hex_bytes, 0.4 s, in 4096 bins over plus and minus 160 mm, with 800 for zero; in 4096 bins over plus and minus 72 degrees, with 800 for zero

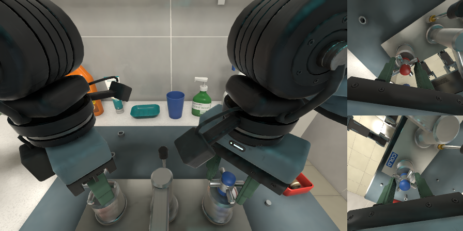R 87 227 128, -1 100 0, -70 -1 71, 44. L -124 227 127, 0 100 0, 71 0 -71, 44. Base. Camera 360, 0 58 82, 100 0 0

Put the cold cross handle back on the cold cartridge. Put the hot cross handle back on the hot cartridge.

7267665D38067F780145975972D5D7800804800459800800800
